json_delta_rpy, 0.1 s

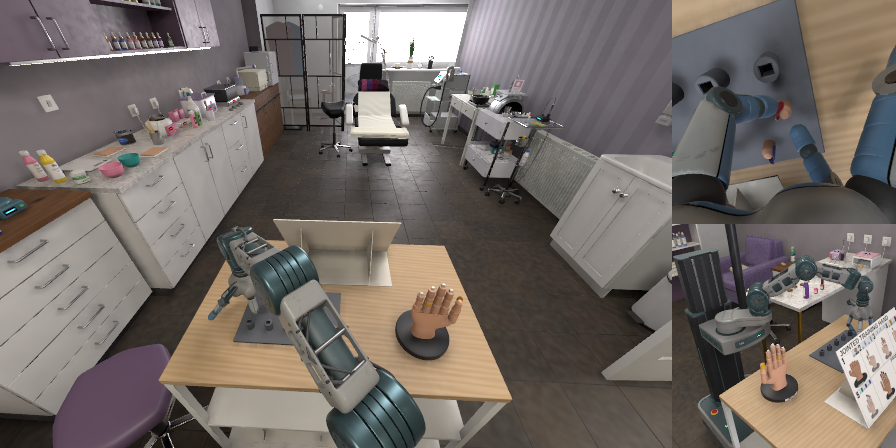R 508 498 48, 0 0 -100, 84 53 0, 27, tips 0 -23 157, 124 0 138, 0 23 158, -124 0 139. Base. Camera 27 173 752, 80 9 -59, 11 -99 0

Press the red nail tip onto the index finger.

{"arm": {"position": {"x": -0.4, "y": -0.2, "z": -4.8}}}
